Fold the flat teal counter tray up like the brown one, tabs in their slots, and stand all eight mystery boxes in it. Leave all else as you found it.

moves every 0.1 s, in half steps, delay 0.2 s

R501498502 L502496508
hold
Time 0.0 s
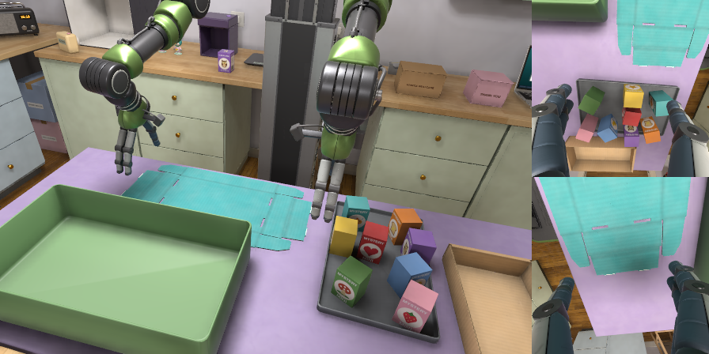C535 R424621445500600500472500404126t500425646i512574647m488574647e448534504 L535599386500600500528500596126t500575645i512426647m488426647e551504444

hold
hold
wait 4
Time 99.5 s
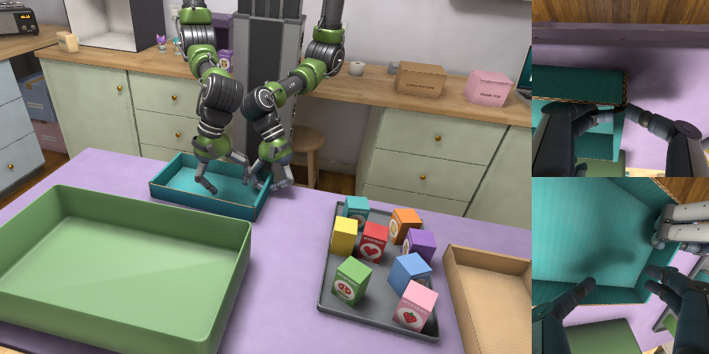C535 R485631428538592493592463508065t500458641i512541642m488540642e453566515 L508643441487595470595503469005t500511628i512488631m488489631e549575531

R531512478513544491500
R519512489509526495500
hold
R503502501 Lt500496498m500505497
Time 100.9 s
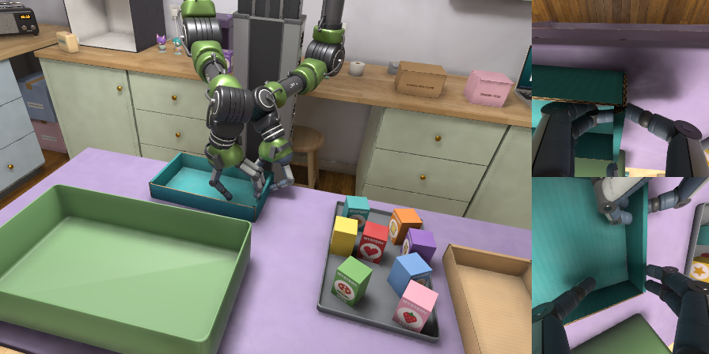C535 R492633423540591490588458476065t500458641i512541642m488540642e457560505 L508643441487595470595503469005t500511628i512488631m488489631e549575531

Lt500496498m500505497
hold
R499500503 Lt500496497i500503499m500506497
R500510500497498499500 Lt500497498i500502499m500505497
R499520498497496499500 Lm500505498
R498528501497496499500 Lm500504498
R496532505 Lt500497499
R492536511
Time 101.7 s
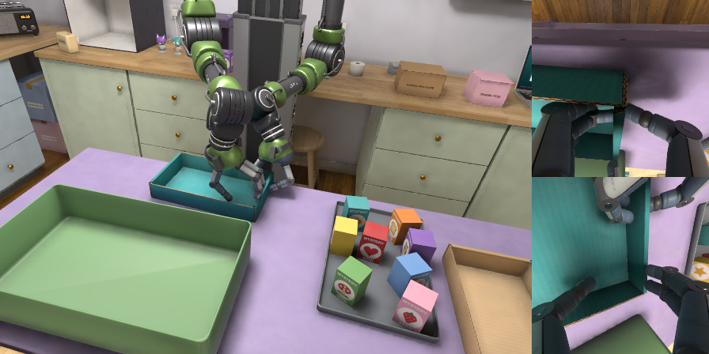C535 R492635423541591489588458477066t500458641i512541642m488540642e457559504 L508643441487595470595503469005t500511627i512488631m488489631e549575531

R492542514
R490544515i500494501m500495501
R492546515m500492502 Lt500496498m500505497
R494544515i500488502m500489502 Lt500495497i500503499m500506497
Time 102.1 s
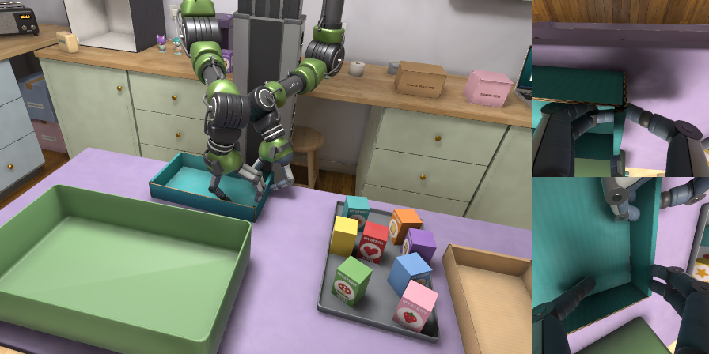C535 R491637422543590488587455479072t500458641i512547641m488546641e456560505 L508643441487594470595503469005t500511628i512488631m488489631e549575531

Ri500485502m500486502
R499540514t500499500i500482502m500484502 Lm500505497
Ri500480502m500482502
Ri500478502m500480502
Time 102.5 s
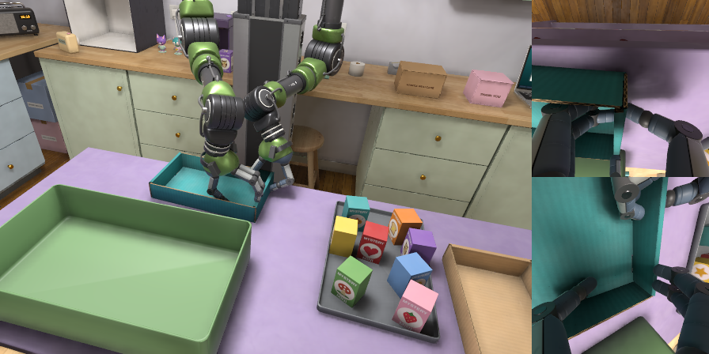C535 R490638423546588487586452480074t500460641i512551641m488550641e455561506 L508643441487594470595503469005t500511628i512488631m488489631e549575531

Ri500476501m500478501
R499536514507500512500t500498500i500474501m500476501 Lt500494496i500503498m500506496
R499512514i500473500m500475501 Lt500492495i500505497m500508495
R497482515i500472500m500474500
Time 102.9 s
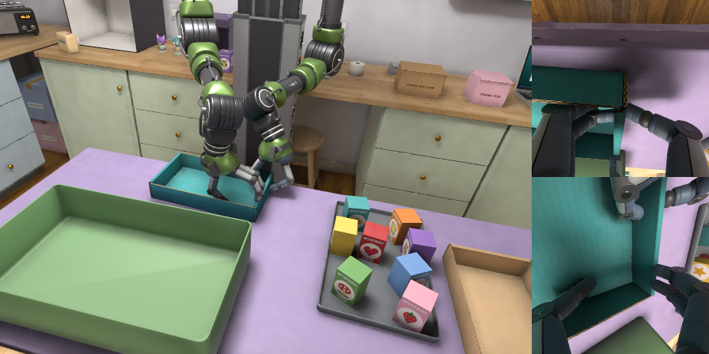C535 R491637422546588487585452480073t500459641i512550641m488549641e455561506 L508643441487594470595503469005t500511627i512488631m488489631e549575531

R497450515t500501500i500472499m500475499
R491422516t500501500i500475497m500478498 Lm500509495
R475406521m500490499 Li500504499
R448406526498500505500i500507500m500508501 L503498501
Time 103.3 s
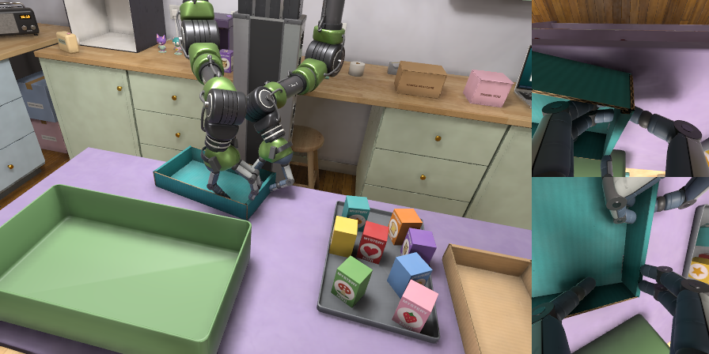C535 R490632424543590489587456478050t500458641i512525642m488525641e455562508 L508643440487595470595503469004t500510627i512489630m488488631e549576531

R408430541496500505500i500517501m500516501 L516500491500498500500t500495498i500504499m500506497
R377454554495500503500i500519501m500516500 L532500480
R354472562492502502500m500511500 L555500463500498500500
R347480565492502502500 L572500452500496500500
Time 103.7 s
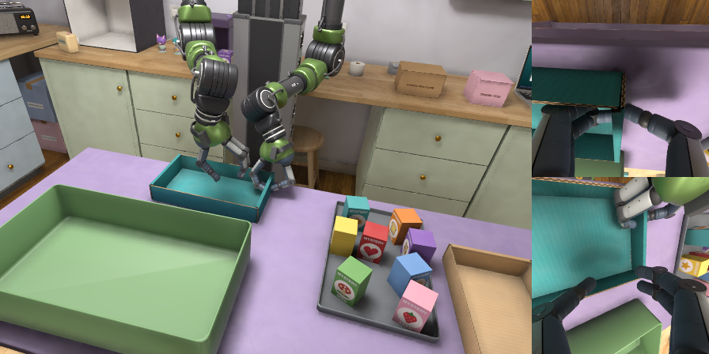C535 R481620428541590487588457479057t500458641i512531642m488533642e452565513 L509643440487595470595503470004t500510627i512488631m488489631e549575531

R345482566492502502500 L584500445
R346482568492500502500 L588500443499494498500t500495497i500504498m500507496
R346482568492500502500 L580500447
R346482568491502505500 L567500456
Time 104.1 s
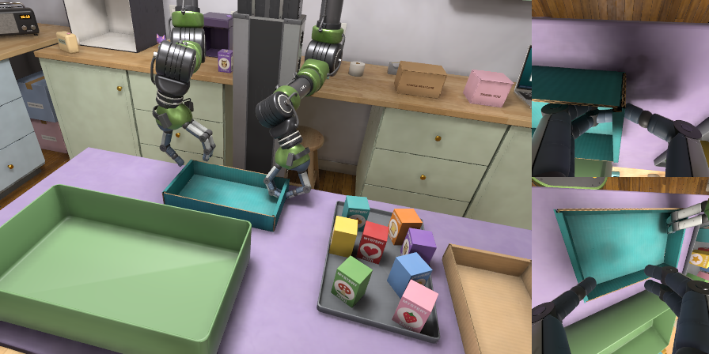C535 R453616438540590483588457480065t500458641i512540642m488540642e441572530 L522643431487595471596504471004t500510627i512488631m488489631e548575530

R343482567491502505500 L544500472
R343482567491502505500
R343482567493502504500 L509500495
R345484566493502504500
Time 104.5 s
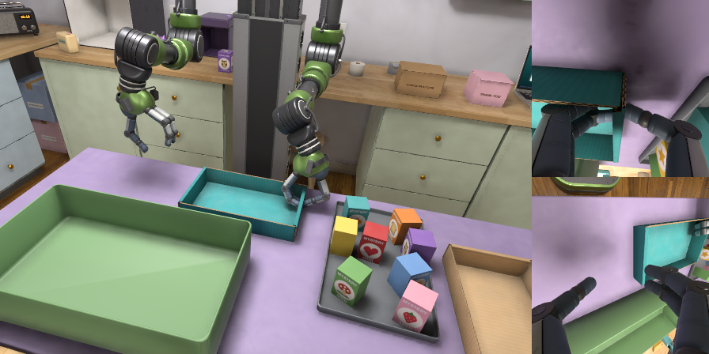C535 R428613449539590478589457482065t500458641i512540642m488540642e437574540 L531643425488595470596503472004t500510627i512488631m488489631e547575528

R350484563493502504500
R358484561490502503500
R380486552
R407490542495500503500
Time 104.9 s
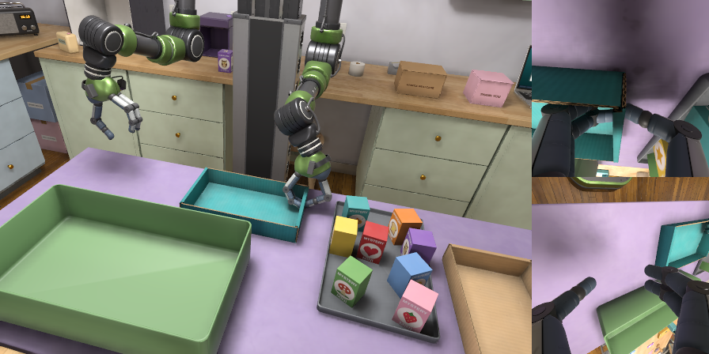C535 R403610458537589474589457483065t500458641i512540642m488540642e435575545 L531643425488595470596503473004t500510627i512488631m488489631e547575528

R441492525
R471496514
hold
hold
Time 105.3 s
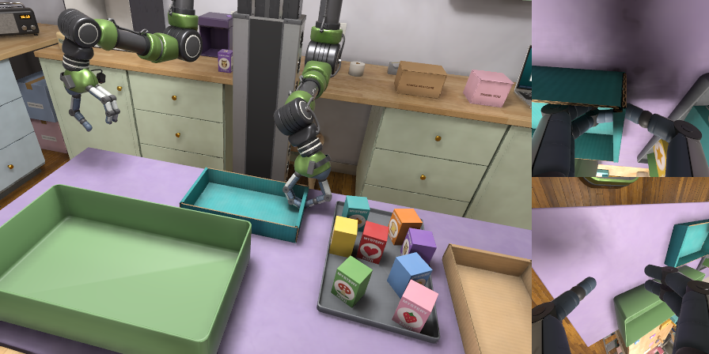C535 R392609463537588472589458484065t500458641i512540642m488540642e434575545 L531643425489595470596503473004t500510627i512488631m488489631e547575528

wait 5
R503498501
hold
hold
hold
L501498502t500496498i500503499m500505498
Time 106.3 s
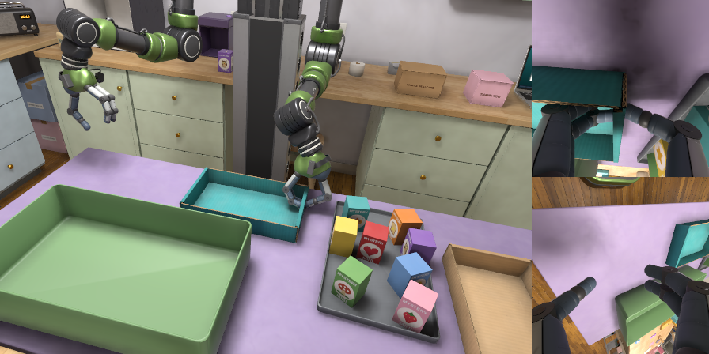C535 R391609463536589472589458484065t500458641i512540642m488540642e434575545 L531643425489595470596503473005t500510627i512488631m488489631e547575528

L501496502t500499499i500501499m500502499
Lt500501500i500499500m500499500
L501490502t500502500i500498500m500498500
L501468502t500503500i500497500m500497500
L501442502t500504500i500496500m500496500
L500416500t500513501i500489499m500488499
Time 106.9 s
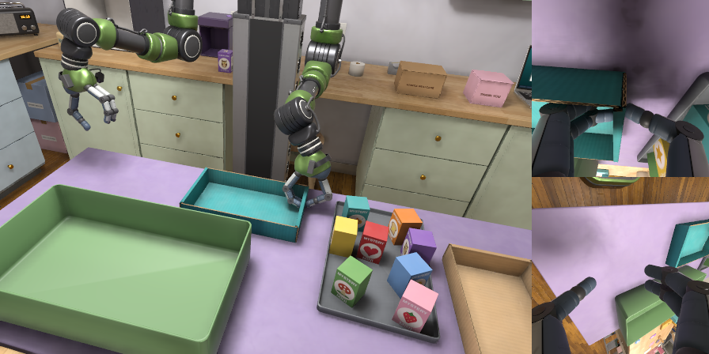C535 R391609463536589472589458484065t500458641i512540642m488540642e434575545 L531641425489595470596503473009t500513627i512486631m488487631e547575528

L500404500500504500500m500490499
L495414496504524495500t500509501
L493432490508546489500t500503501i500497500
L488454486509568484500t500501501
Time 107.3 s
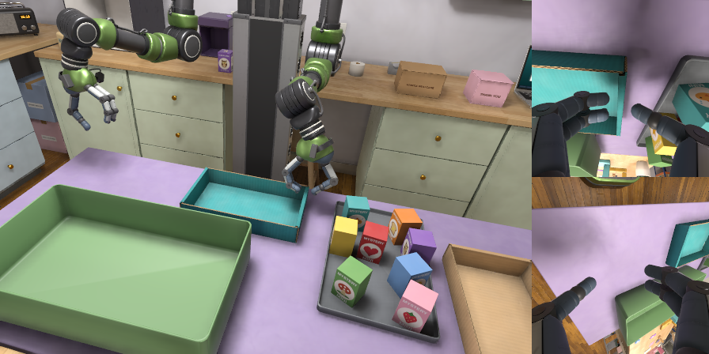C535 R391609463536589472589458484065t500458641i512540642m488540642e434575545 L531628425488595471595503469031t500524628i512476631m488477630e547575529

L486468483510580481500
L484478484512584480500
L483480482512586480500
L483482482512588480500
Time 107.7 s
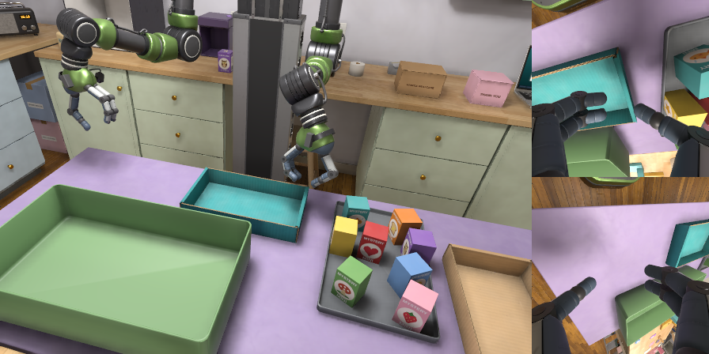C535 R391609463536589472589458484065t500458641i512540642m488540642e434575545 L529622423487597480579498439033t500525629i512475631m488476630e547575527

L483484482512588480500
L484484484512584480500
L486484483510580481500
L489486488508568485500
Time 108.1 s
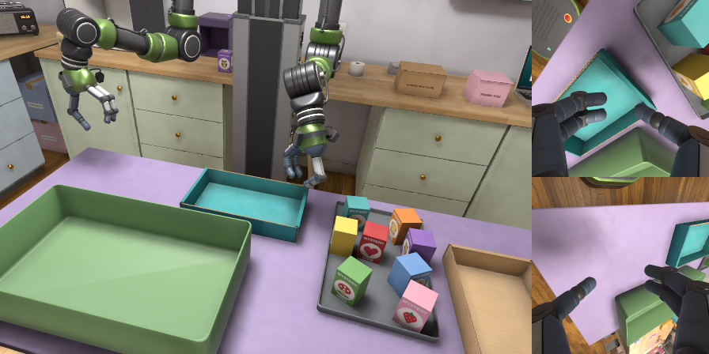C535 R391609463536589472589458484065t500458641i512540642m488540642e434575545 L525619420493600494536497407033t500525629i512475631m488476630e545575522

L492490489505554488500
L495494496503534494500
hold
hold
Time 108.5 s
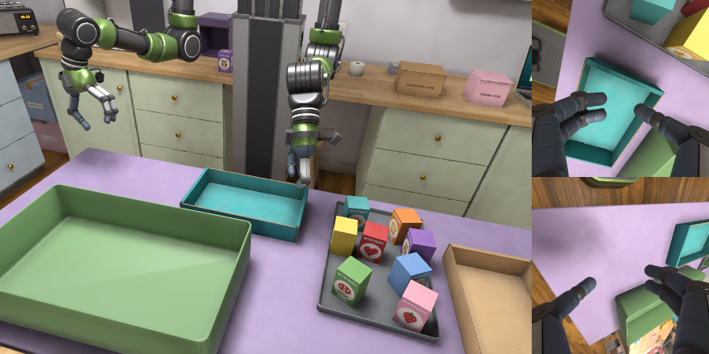C535 R391609463536589472589458484065t500458641i512540642m488540642e434575545 L524618418499600499506499400033t500525629i512475631m488476630e545575519

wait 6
L502498504
hold
hold
hold
hold
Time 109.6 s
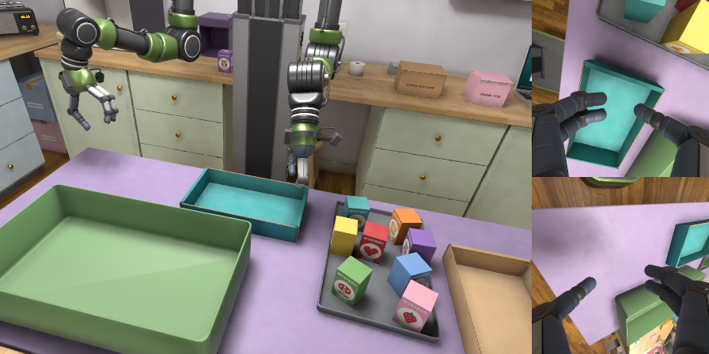C535 R391609463536589472589458484065t500458641i512540642m488540642e434575545 L524618418500600500501500400033t500525629i512475631m488476630e545575519

Lt500506506i500494506m500494506
Lt500522515i500479515m500479515
Lt500539517i500462517m500461517
Lt500540511i500458510m500458510
Lt500527503i500471502
Lt500515498i500486498m500485498
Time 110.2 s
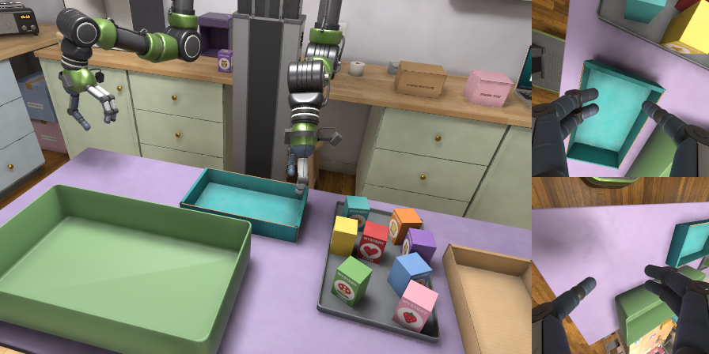C535 R391609463536589472589458484065t500458641i512540642m488540642e434575545 L524618418500600500501500400088t500553646i512448647m488448647e545575519

Lm500495499
hold
Li500499500 B500501500
B500506497
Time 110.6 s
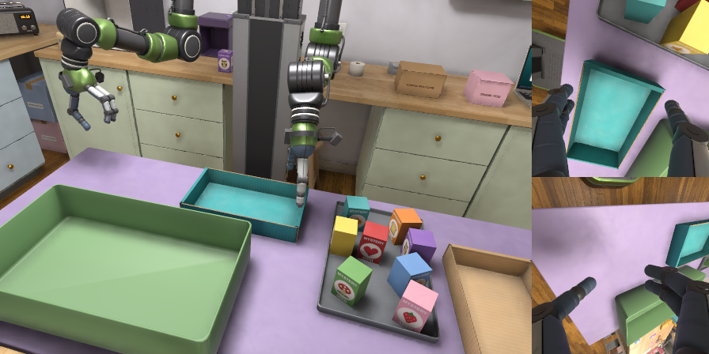C535 R391609463536589472589458484065t500458641i512540642m488540642e434575545 L524618418500600500501500400126t500574646i512427647m488426647e545575519

B500517490
B500530483
B501541478
B502550473
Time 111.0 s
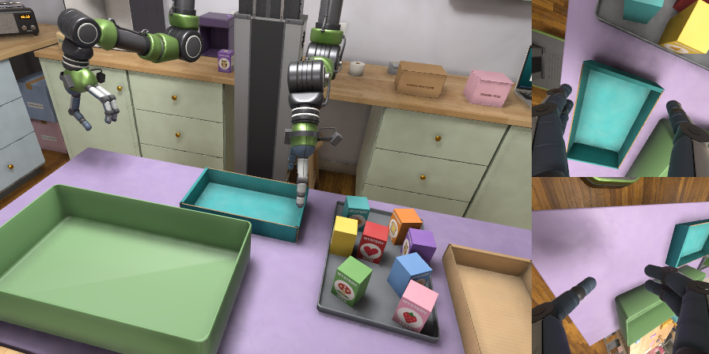C535 R393609465536588471589458482065t500458641i512540642m488540642e440575545 L524617417500600500499500400126t500575645i512426647m488426646e550575516

B502557469
B502561466
B502562465
B502562466
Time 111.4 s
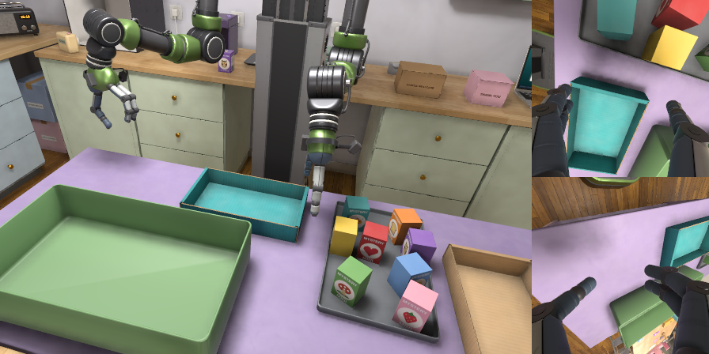C535 R408609468533589468587458474065t500458641i512540642m488540642e462575544 L535618408500600500491500400126t500575645i512426647m488426646e569575505

B502559468
B502554470
B501546474
B501537479
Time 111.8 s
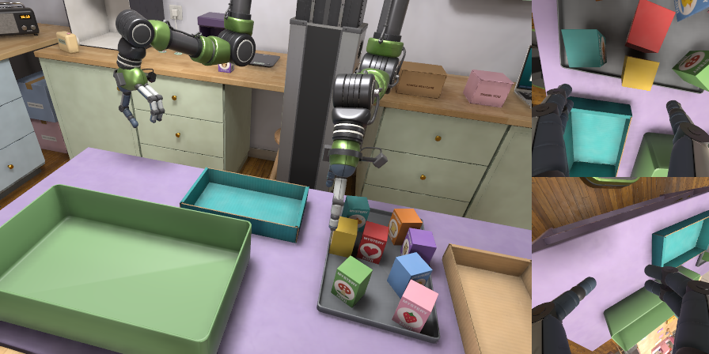C535 R425609470530589465584458466065t500458641i512540642m488540642e485575540 L545618398500600500481500402126t500575645i512426647m488426646e588575491

B500525486
R494502506 B500513493
hold
hold
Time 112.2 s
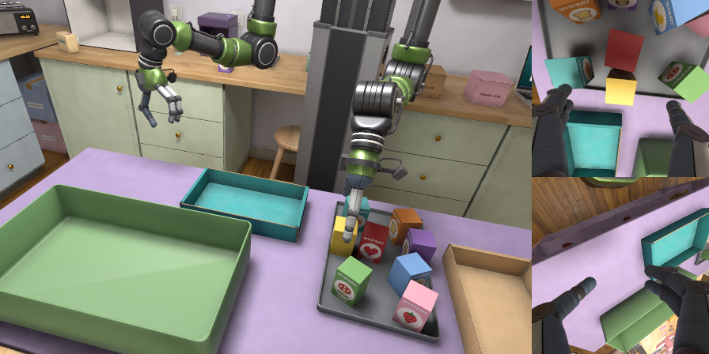C535 R434609470527589463582459461065t500458641i512540642m488540642e496575538 L551618392499600500475500403126t500575645i512426647m488426646e596575484

hold
hold
hold
hold
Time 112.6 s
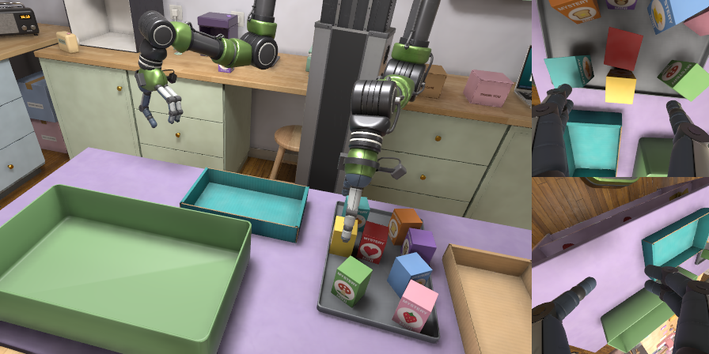C535 R433609471528589463582458461065t500458641i512540642m488540642e496575538 L549617392500600500475500403126t500575645i512426647m488426646e596575484

hold
hold
hold
Lt500495500i500504500m500505500
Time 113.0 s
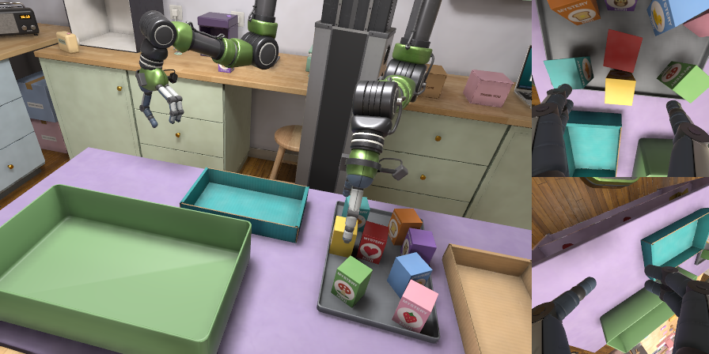C535 R434609471528589463582458461065t500458641i512540642m488540642e496575538 L550618392500600500475500403126t500575645i512426647m488426646e596575484

L501500502t500488500i500512500m500512500
L501502502t500488500m500512500
Lt500489500i500510500m500511500
L501502502t500489500i500510500m500511500
